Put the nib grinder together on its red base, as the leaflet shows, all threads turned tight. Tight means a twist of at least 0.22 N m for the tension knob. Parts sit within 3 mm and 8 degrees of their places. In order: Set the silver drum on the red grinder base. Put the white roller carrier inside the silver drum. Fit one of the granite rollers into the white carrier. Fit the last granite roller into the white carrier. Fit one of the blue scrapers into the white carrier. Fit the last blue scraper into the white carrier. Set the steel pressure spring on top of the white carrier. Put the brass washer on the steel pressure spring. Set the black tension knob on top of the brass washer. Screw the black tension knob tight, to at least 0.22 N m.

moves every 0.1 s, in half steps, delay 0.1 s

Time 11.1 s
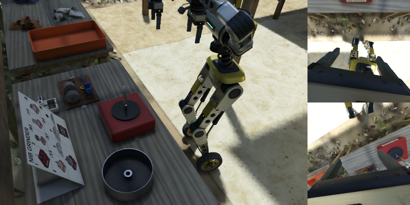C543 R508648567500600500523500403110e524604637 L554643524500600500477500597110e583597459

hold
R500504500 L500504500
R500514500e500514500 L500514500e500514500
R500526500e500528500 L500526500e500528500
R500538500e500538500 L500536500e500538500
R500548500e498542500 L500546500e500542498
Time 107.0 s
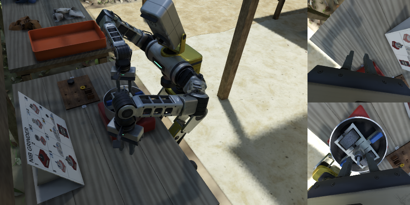C543 R472694478499600500400499501042e445635546 L484682380500600500408500540030e545650411

R481442517500500500504e504480526
R454458540e488488551
R432484558500498500500
R426508565
R426526565
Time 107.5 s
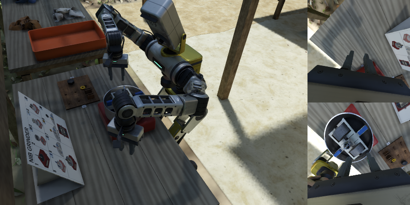C543 R461684488499600499400499500046e443632556 L484682380500600500408500540030e545650411

R427536563502498500500
R427540563
R429544560e477532569
R429546560e482532566
R431548560e484538563
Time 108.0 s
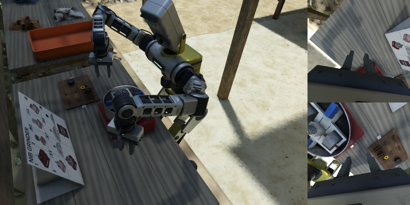C543 R441695506500600500400500499046e434641576 L484682380500600500408500540030e545650411

R431552560500498500500e488540561
R432552558
R432552556
R432554556
R434558557502498502500
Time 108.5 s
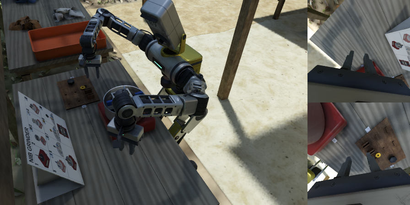C543 R422709522500600499400500498046e431653593 L484682380500600500408500540030e545650411

R436560555
R438560553
R438562553e503532530
R443560550500498500500e504524524
R454554540
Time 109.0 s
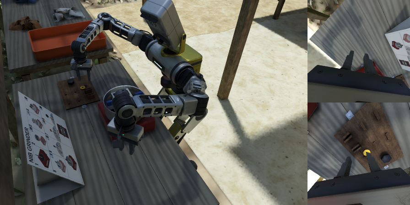C543 R404726537500600500400500497046e431663603 L484682380500600500408500540030e545650411

R468542528
R480530515
R489520508
R494512503
hold
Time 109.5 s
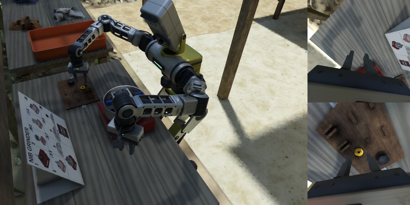C543 R398735543500600500400500496046e431668606 L484682380500600500408500540030e545650411

R500502500
hold
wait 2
R502510500
R502522500
R502534502
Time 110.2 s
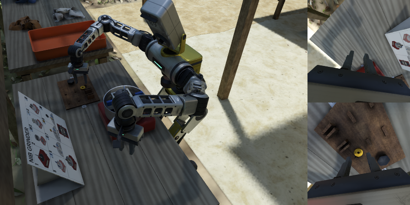C543 R398737543500600500400500496046e431668606 L484682380500600500408500540030e545650411

R502540500
R500536500
R500528500
R500516500
hold
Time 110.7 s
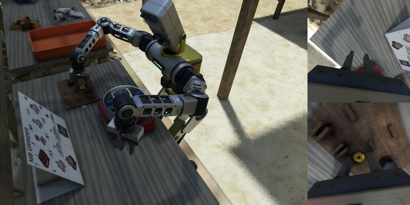C543 R398746543500600500400500496046e430671605 L484682380500600500408500540030e545650411

hold
R500500500500500500475
hold
hold
hold
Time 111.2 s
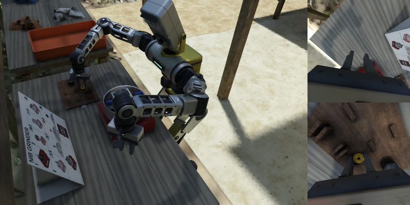C543 R398746543500600500400500496029e430672605 L484682380500600500408500540030e545650411

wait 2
R500480500
R504458497
R518438485500496500500
R532426472500492500500e503468493
R546422458500490500500e502460486
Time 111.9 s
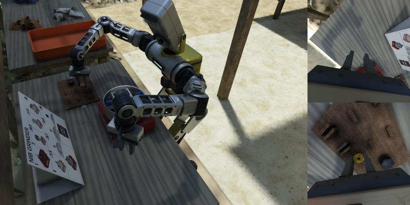C543 R400738542500600500400500495029e431669605 L484682380500600500408500540030e545650411

R557426450500488498500
R562430447500486498500
R564434445500488500500
R566438445500488500500
R568440442500488500500
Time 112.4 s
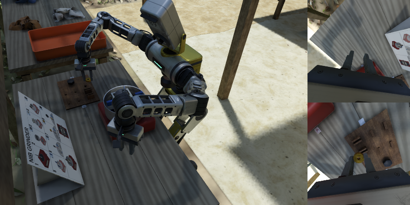C543 R415718528499600500401499484029e431659599 L484682380500600500408500540030e545650411

R568440442500488498500e502456449
R569442440500486498500e505454444
R569444440500486500500
R569448440500488500500
R571448438500488500500
